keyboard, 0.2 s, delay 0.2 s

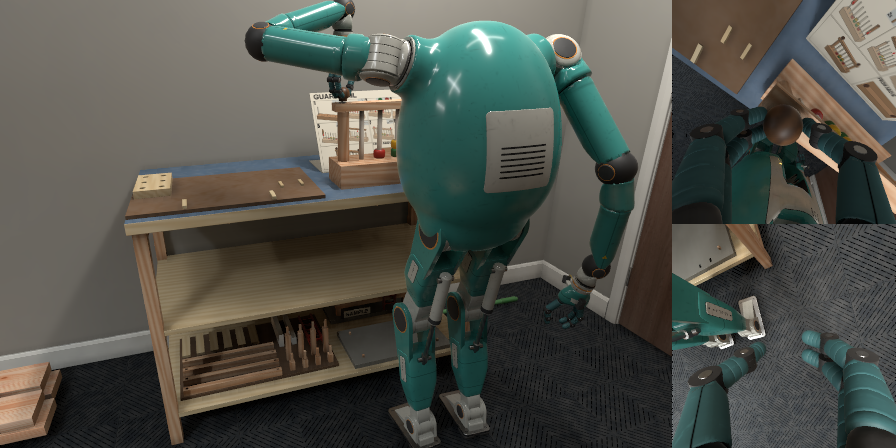R 682 823 1229, -22 94 25, 98 21 6, 39, tips 0 -29 145, 12 28 147, -12 28 147. L 21 145 1476, 0 100 0, 58 0 82, 35, tips 0 26 145, 12 -26 146, -12 -25 146. Base. Camera 1237, 0 37 93, 100 1 0

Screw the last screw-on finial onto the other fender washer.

L> z5 thumb 0 1 0 middle 0 -2 0
